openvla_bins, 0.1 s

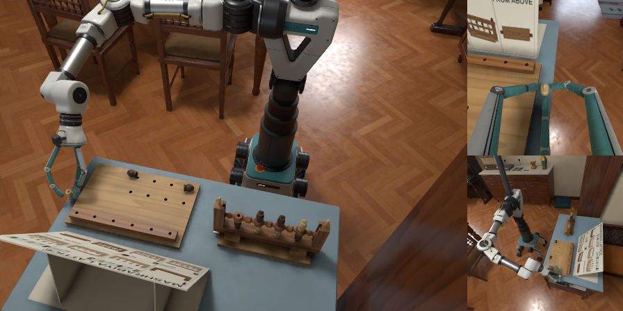R -486 111 1079, -9 98 17, -85 -16 50, 32, tips 0 -22 199, 20 11 200, -19 11 200. Base. Camera 1758, 5 -63 -77

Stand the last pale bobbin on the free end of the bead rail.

128 128 128 128 128 128 42 128 130 128 126 127 128 129 127 128 128 128 128
